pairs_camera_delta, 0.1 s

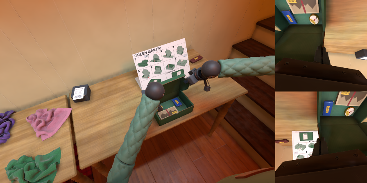R 301 -63 931, -26 21 94, -78 53 -33, 2. L 78 22 889, 0 11 99, -99 15 -1, 2. Base. Camera 1659, -11 -66 -75

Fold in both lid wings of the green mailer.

R: position x=-9 y=+8 z=-2 rotation rx=+2.2 ry=+9.1 rz=+12.5 grip=-2 | L: position x=+13 y=+1 z=+1 rotation rx=-0.4 ry=-9.9 rz=-12.0 grip=-2 | base forward=+0 left=+0 turn_left=+0.0
